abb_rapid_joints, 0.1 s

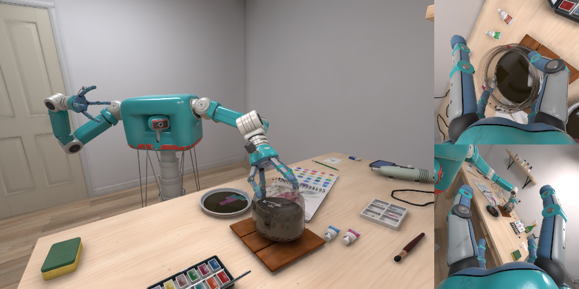R joints 41 41 1 124 117 -66 69, 361 -118 375, -4 100 -7, 100 4 -3, 126, tips 0 -73 123, 72 0 123, 0 72 123, -72 0 123. L joints 35 70 -14 79 44 -70 129, 579 644 145, 55 39 -74, 55 -83 -3, 97, tips 0 53 123, 82 0 119, 0 -57 124, -87 0 116. Torso joints 353. Camera 1092 630 401, -93 -26 -25, -26 96 -4
T_ROB_R: MoveAbsJ [41.1,41.2,0.8,124.5,116.8,-65.5,69.1], vmax, fine, tool0;
T_ROB_R: g_MoveTo 126.1;
T_ROB_R: Set_thumb [0.0,-72.5,123.2];
T_ROB_R: Set_index [72.4,0.0,123.3];
T_ROB_R: Set_middle [0.0,72.4,123.3];
T_ROB_R: Set_ring [-72.4,0.0,123.3];
T_ROB_L: MoveAbsJ [35.2,69.8,-14.2,79.0,44.0,-70.2,129.3], vmax, fine, tool0;
T_ROB_L: g_MoveTo 96.6;
T_ROB_L: Set_thumb [0.0,52.6,123.3];
T_ROB_L: Set_index [82.0,0.0,119.4];
T_ROB_L: Set_middle [0.0,-57.4,123.8];
T_ROB_L: Set_ring [-86.8,0.0,116.3];
Set_torso [353.0];

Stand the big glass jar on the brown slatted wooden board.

T_ROB_R: MoveAbsJ [40.9,41.2,1.0,124.6,116.9,-65.5,69.1], vmax, fine, tool0;
T_ROB_L: MoveAbsJ [35.0,69.4,-14.2,78.8,44.0,-70.3,129.2], vmax, fine, tool0;
T_ROB_L: g_MoveTo 81.7;
T_ROB_L: Set_thumb [0.0,16.7,115.6];
T_ROB_L: Set_index [84.2,0.0,117.0];
T_ROB_L: Set_middle [0.0,-4.3,110.5];
T_ROB_L: Set_ring [-84.8,0.0,117.6];
